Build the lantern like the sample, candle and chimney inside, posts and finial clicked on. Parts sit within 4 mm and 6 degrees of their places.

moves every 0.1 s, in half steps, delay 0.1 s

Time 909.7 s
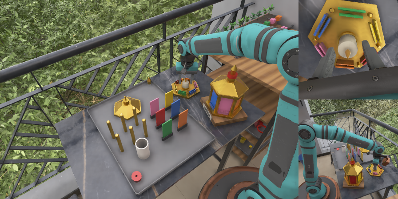C544 R539675458500600500401500511052

R500418496
R494412487
R487422473
R475432453
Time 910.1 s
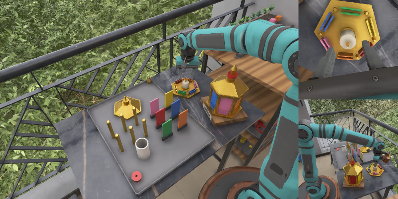C544 R539664458500600500401500511052

R460442428
R447448407500500500524
R437452390
R432460381
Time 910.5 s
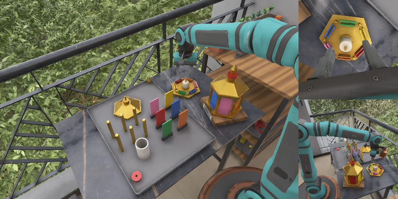C544 R533655447500600501401500511075

R432464377
R430468375
R429472373
R429472373
